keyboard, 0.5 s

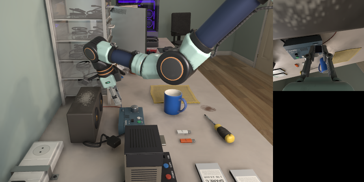R -80 382 777, 27 95 19, -4 -18 98, 23. Base. Camera 477, 0 40 91, 100 0 0

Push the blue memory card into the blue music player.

> d1 f14 s2 x23
